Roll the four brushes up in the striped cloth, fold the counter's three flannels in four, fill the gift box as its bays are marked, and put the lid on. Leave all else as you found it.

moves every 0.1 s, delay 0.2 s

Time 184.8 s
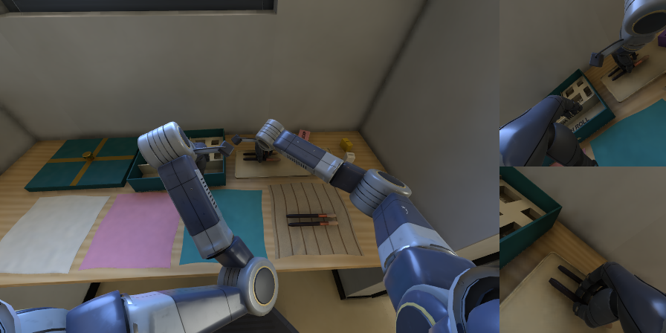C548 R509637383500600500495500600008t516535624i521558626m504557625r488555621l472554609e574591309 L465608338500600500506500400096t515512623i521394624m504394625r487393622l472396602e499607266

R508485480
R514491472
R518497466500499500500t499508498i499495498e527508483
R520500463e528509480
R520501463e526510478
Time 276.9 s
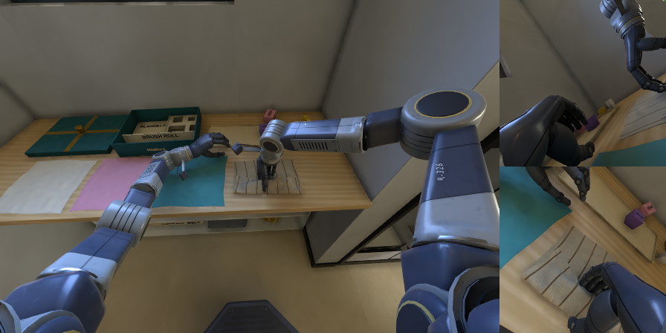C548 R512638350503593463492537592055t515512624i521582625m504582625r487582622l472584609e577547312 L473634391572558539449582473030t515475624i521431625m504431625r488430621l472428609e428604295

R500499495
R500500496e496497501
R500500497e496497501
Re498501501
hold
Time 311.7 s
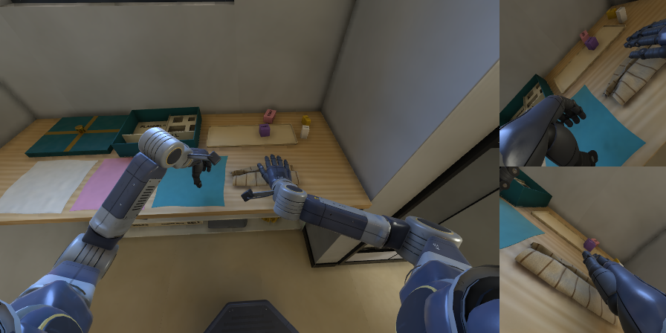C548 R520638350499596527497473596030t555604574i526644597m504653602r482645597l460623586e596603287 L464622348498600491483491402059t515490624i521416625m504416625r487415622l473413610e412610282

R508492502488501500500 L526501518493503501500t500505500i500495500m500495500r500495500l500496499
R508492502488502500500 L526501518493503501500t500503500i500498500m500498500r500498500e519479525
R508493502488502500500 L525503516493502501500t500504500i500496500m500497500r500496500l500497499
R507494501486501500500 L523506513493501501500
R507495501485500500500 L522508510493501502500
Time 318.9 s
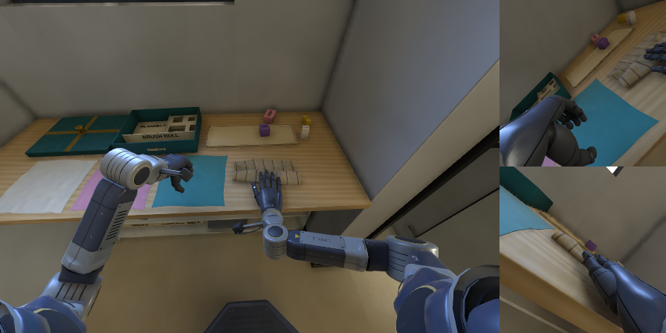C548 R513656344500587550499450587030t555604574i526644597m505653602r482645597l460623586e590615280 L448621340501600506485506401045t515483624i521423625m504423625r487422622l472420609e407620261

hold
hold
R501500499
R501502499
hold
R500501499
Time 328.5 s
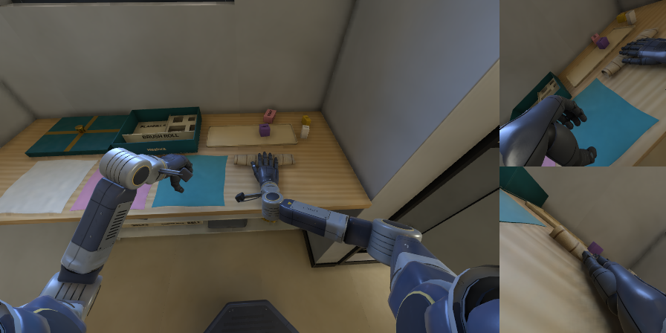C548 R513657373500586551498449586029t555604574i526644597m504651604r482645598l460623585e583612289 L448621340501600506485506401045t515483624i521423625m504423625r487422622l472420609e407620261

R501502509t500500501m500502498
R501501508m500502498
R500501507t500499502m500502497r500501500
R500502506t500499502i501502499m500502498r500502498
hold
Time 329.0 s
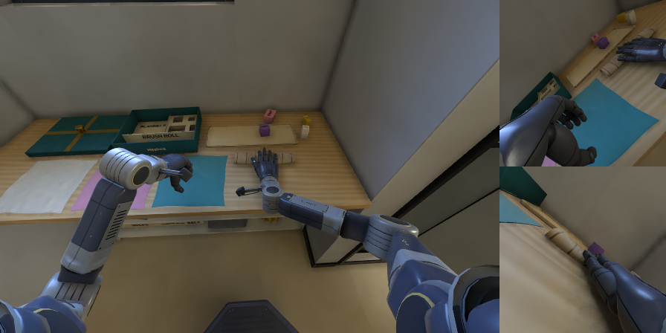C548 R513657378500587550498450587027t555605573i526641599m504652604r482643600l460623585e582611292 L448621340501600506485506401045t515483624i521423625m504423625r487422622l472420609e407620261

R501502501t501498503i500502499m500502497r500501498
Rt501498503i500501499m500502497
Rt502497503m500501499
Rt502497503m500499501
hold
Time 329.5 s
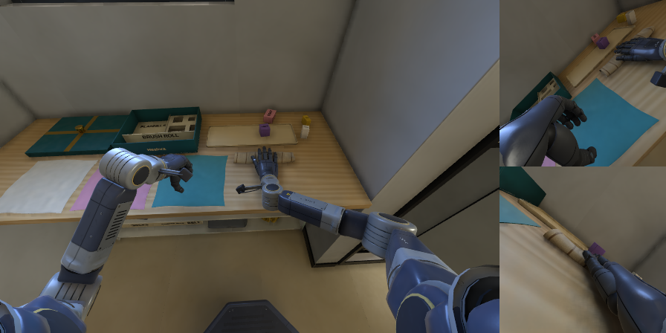C548 R513657379499587550498450587029t556605573i527643597m504655601r482645597l460623585e581611292 L448621340501600506485506401045t515483624i521423625m504423625r487422622l472420609e407620261

Rt501498503m500499501
hold
R500499499500500500500t501498504
R500496498500500499500
R500492497t500498503
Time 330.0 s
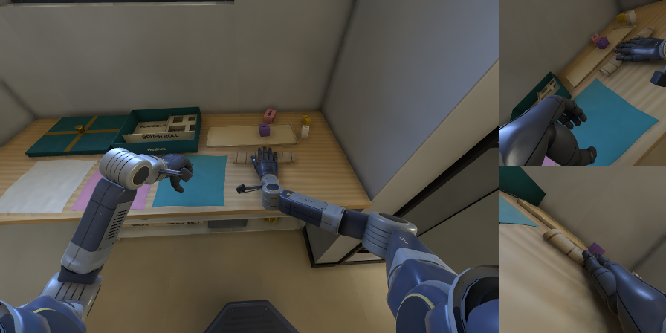C548 R513657379499587550498450587030t556604574i527644597m504654602r482645597l460623585e582611292 L448621340501600506485506401045t515483624i521423625m504423625r487422622l472420609e407620261

R500486496499500499500
R500480494t499501499
R498479489498500499500t500502497
R496481484496499500500e506492504
R495483481496498500500
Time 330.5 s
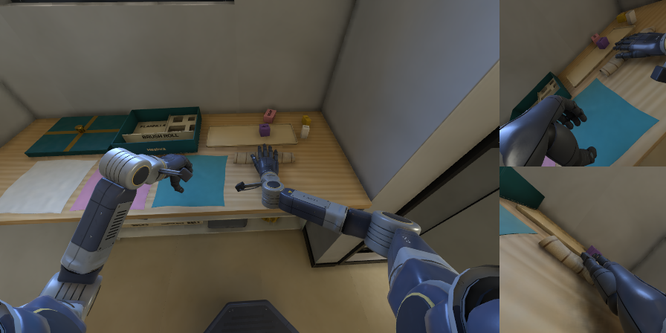C548 R513650377500587549498451587031t556602577i527644597m504654602r482645597l460623585e584609292 L448621340501600506485506401045t515483624i521423625m504423625r487422622l472420609e407620261

R495485480496499500500t500500499
R495487479495499500500
R495487478495498500500t499500500
R495486478496498499500e502495503
R495486479496499499500e501494504
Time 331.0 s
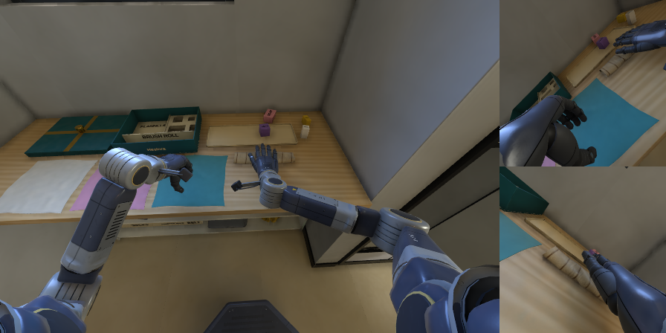C548 R510641366499591541496459591030t556604574i527644597m504654602r482645597l460623585e586607292 L448621340501600506485506401045t515483624i521423625m504423625r487422622l472420609e407619261

R495488481496499500500e500496504
R495490484496499500500
R497492487497499500500
R498494490498499500500
hold
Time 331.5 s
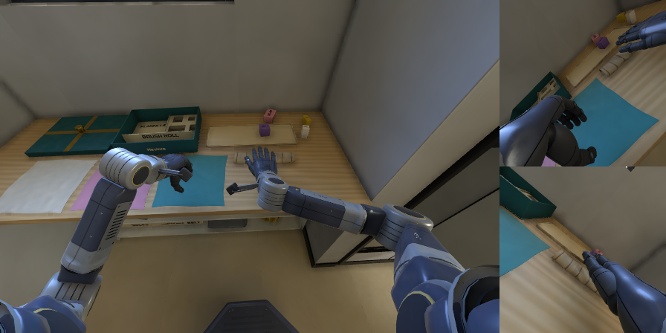C548 R507635356499594535493465593030t555604574i527644597m504654602r482645597l460623585e586605294 L447621340501600506485506401045t515483624i521423625m504423625r487422622l472420609e407619261

R500499498
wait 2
Rt501500500i500499501
Rt515488507i498493508m500496504r500499501
Rt523462524i497482517m500484513r501492508l501498503
Rt509432541i495474521m500470520r503481516l504493508
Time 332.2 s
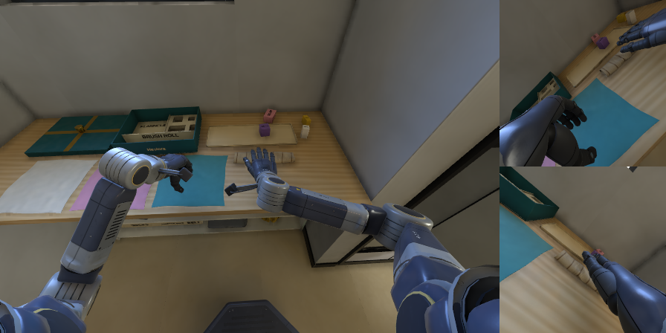C548 R507634354498594533492467594030t559602575i527642599m504653602r482645597l460623585e586605294 L448621340501600506485506401045t515483624i521423625m504423625r487422622l472420609e407619261

Rt471412544i496475517m500466516r504473519l509487513
Rt441418527m500473510r504472516l510485513
Rt452449510i499487506m500483505l507490508
Rt470474498m500490502r501489504l503496503
Rt490490497l501497502
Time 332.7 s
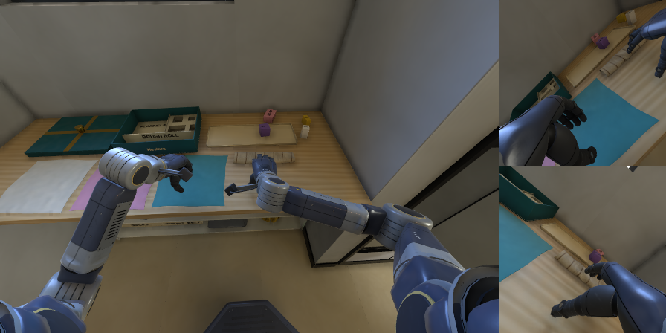C548 R507634354498594533492467594096t527498626i521611622m504612624r487611620l470608600e586605294 L448621340501600506485506401045t515483624i521423625m504423625r487422622l472420609e407619261

Rt494495498l501498502
Rl502497502
Rt498499500
Rl501500500 B500501500
B500509500
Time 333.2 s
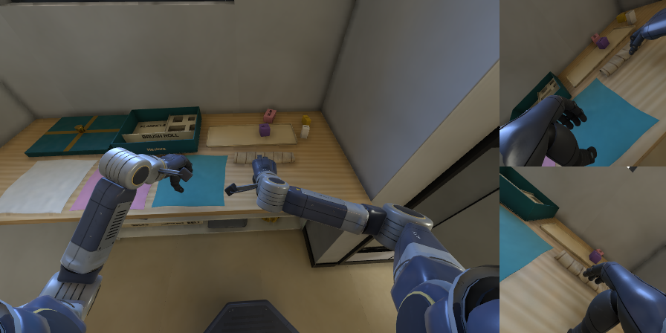C548 R507634354498594533492467594096t516488623i521606624m504607625r487607621l472604602e586605294 L448621340501600506485506401045t515483624i521423625m504423625r487422622l472420609e407619261

Rl500501500 B499522500
R497499499 B499536500
L494501498501500499500 B499547501
B499554501
B498557501
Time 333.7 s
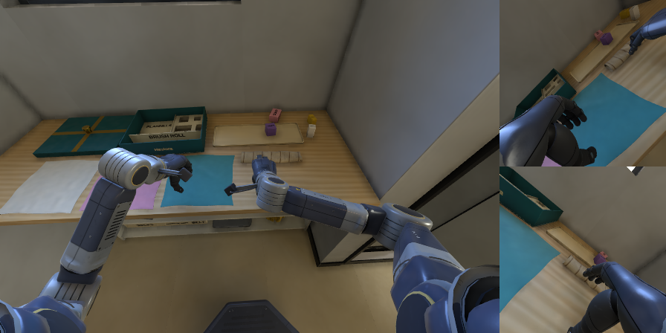C548 R506634354498594533492467594096t515488623i521606624m504607625r487607621l473603603e585605294 L447621340501600507485507401045t515483624i521423625m504423625r487422622l472420609e405620260

L502499499500500500500 B498555501
B499550501
B499542500
B499531500
B500517500
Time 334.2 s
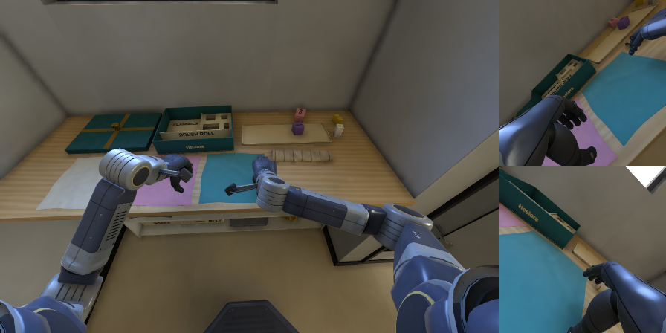C548 R507634354499594533492467594096t515488623i521606624m504607625r487607621l473603603e588605294 L448621340501600507485507401045t515483624i521423625m504423625r487422622l472420609e408620261

hold
hold
hold
hold
hold
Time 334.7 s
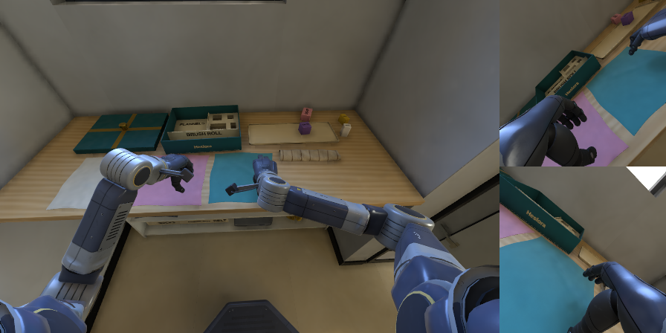C548 R507634354498594533493467594096t515488623i521606624m504607625r487607621l473603603e586605294 L448621339501600507485507401045t515483624i521423625m504423625r487422622l472420609e406620261

hold
hold
hold
R504499495501499500500t500503501i500494501m500496500r500496500l500497502 L505502498503500500500t500504500i500496500m500497500r500497500l500497500
R507498491502498500500t500511501i500484501m500487500r500487500l500490505 L509504496505499499500t500512500i500488500m500488500r500489500l500489499
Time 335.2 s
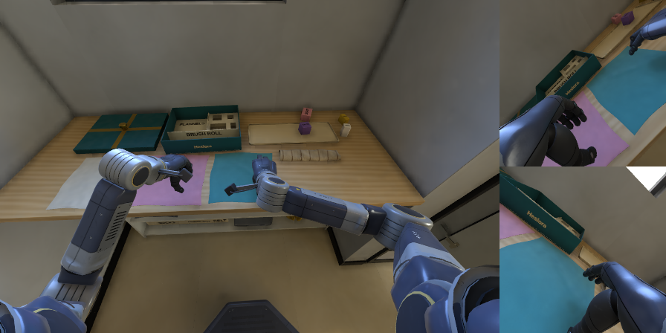C548 R507634354498594533492467594096t515488623i521606624m504607625r487607621l473603603e586605294 L448621340501600507485507401045t515483624i521423625m504423625r487422622l472420609e407620261

R510498487503498501500t500511501i500484501m500487500r500487500 L512506494507499499500t500513500i500487500m500488500r500488500l500488499
R512497485503498501500t500512500i500487500m500487500r500487500l500491504 L515508493509498499500i500491500m500491500
R514497483503497501500t500512500i500495500m500489500r500494500 L518509492511498499500t500504500
R515497482504497501500t500506500i500496500m499495500r500494500l500496501e521498481 L519510492512498499500
R513498484504497501500t500506500m499495500r500495500l500496501 L517509493510499499500
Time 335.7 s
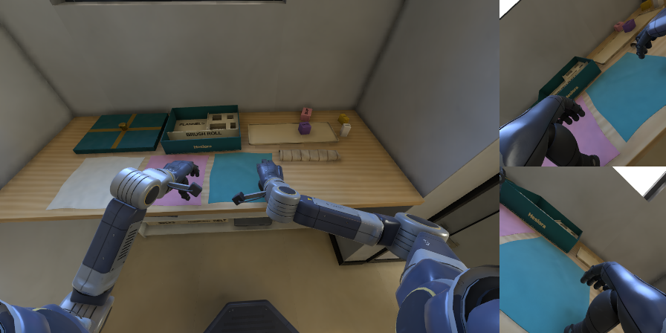C548 R512633348496592538489462592070t515503624i521587625m505589625r487591621l472591608e594606286 L455625338502598522488522403071t515496624i521410625m504411625r487410622l472408608e417629249

R510498487503497500500t500505500i500496500m500499500 L513508493508499499500e535512469
R508498489502498500500t500502500i500499500m500498500 L511507494507499499500e535509470
R507499490502498500500 L509504498507499500500
R507499491 L508503498507499500500e501499484
R506500492501499500500 L508506495505499499500e486496486
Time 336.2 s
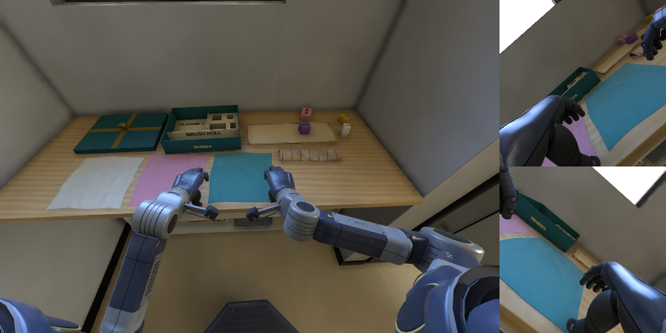C548 R518632341493590543485456588061t515509624i521584625m504585625r487586621l472588609e603605278 L462629336503593537490538408071t515496624i521410625m504410625r487410622l472408608e435636233

R505500492502498501500 L508507494504499499500
R505502491503498501500 L508508494506499499500
R506507489506499501500 L507513493509499499500e456484490
R505513487510500502500 L506518491511500499500e457481488
R503518488512500502500 L503521489512500498500e467482485
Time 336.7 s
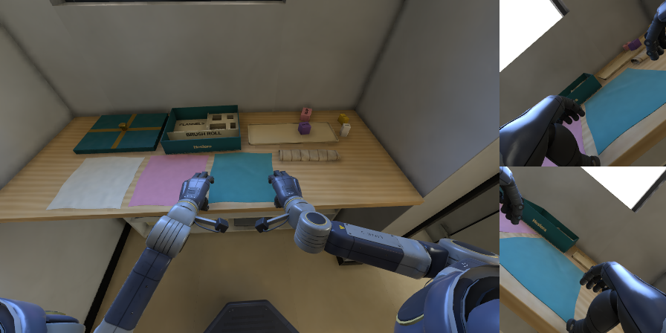C548 R521633337491588547483452586061t515509624i521584625m504585625r487586621l472587609e607604273 L466632334503588547493547412071t515496624i521410625m504410625r487410622l472408608e426633227

R501520490511500502500 L501522490512500498500e479486485
R499519494508500501500 L501520494509501499500e486491493
R499517498505500501500 L501518498505501499500e489494503
R500514502 L500514501e493497507
R500510503 L500509503e497499506
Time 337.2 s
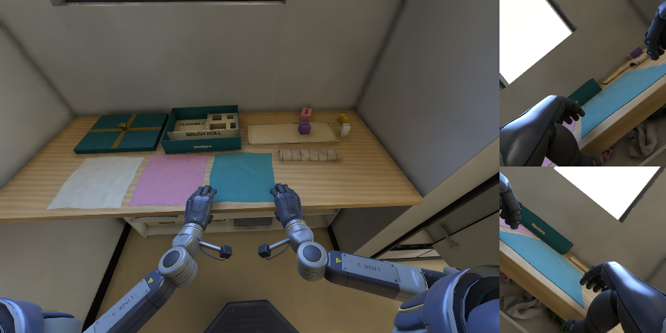C548 R522643333487577563485436575061t515509624i521584625m504585625r487586621l472587609e608609261 L468644331505577564493564423071t515496624i521410625m504410625r487410622l472408608e408624222

R500504501 L500504501e499500504
hold
hold
hold
R499502500 L499502501500499500500
R498504501500499499500 L498504502e498499505
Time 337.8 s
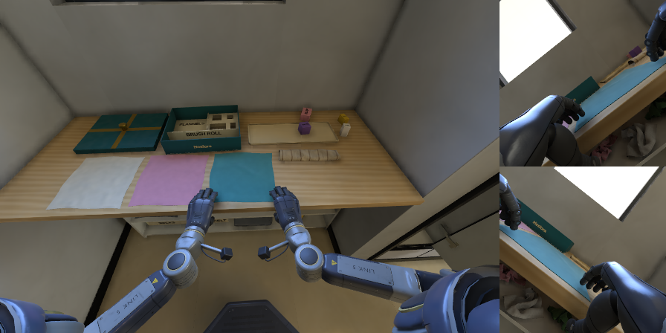C548 R522646334487577563485436575061t515509624i521584625m504585625r487586621l472587609e607610261 L468647332505577564493564424071t515496624i521410625m504410625r487410622l472408608e407623223

R499504501 L498503501e494497507
R500503500 L499502500e494497506
R500502499 L500502499e495498506
Rr500497500l500497500 Lr500503500l500503501e495498506
R500500498t500505500i500497500m500499500r500494500l500494500 L500499498t500494500i500503500m500502500r500505500l500506501e495497506
